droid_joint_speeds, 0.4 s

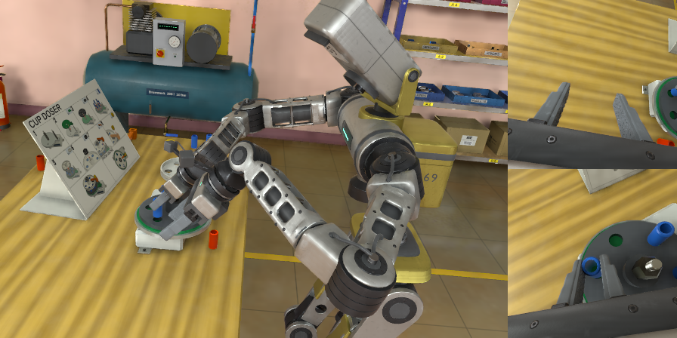R joints 78 6 -87 83 -142 93 94, 552 0 131, 61 -21 -77, -32 -95 0, 22. L joints 68 69 -57 127 -121 78 51, 479 260 241, 67 -6 -74, -9 -100 0, 60. Torso joints 425. Base. Camera 363 1054 761, -4 -90 -44, -100 0 9

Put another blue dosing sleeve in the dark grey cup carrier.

[-0.06, 0.00, -0.04, -0.02, -0.05, -0.05, 0.03, 0.85, 0.00, 0.00, 0.00, 0.00, 0.00, 0.00, 0.00, 0.45, 0.000, 0.000, 0.000, 0.000]
